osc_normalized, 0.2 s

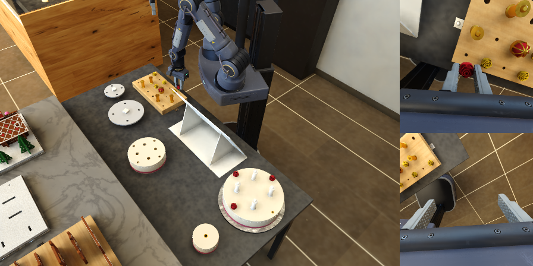R 375 -424 392, 0 0 -100, 0 -100 0, 110. L 305 -11 122, 0 0 -100, 66 -75 0, 25. Base. Camera 499 1327 1235, -15 -65 -75, -97 23 0

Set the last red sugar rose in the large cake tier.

[0.001, 0.002, 0.000, 0.000, 0.000, 0.000, -1.00, 0.002, 0.002, 0.291, 0.000, 0.000, 0.000, 0.71, 0.000, 0.000, 0.000]
